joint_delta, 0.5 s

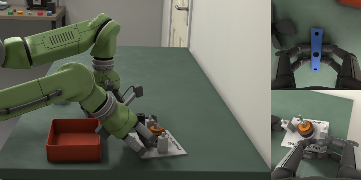R joints -38 7 39 54 155 64 -97, 610 176 868, 62 34 -70, 48 -87 0, 1, tips 0 -6 146, 18 11 108, -18 11 108, -18 -11 108. L joints 25 -10 66 47 134 130 127, 478 378 847, 1 -1 -100, -95 -31 0, 22, tips 19 20 129, 18 -18 130, -18 -18 130, -18 19 130. Torso joints 706. Base. Camera 614 -730 1306, -4 95 -32, 100 5 3

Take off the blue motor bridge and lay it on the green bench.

R500503495495501497501505t497495501i500500500m500500500r500500500 L500501503498497506497518t500508500i500490500m500489500r500511500 B500500500
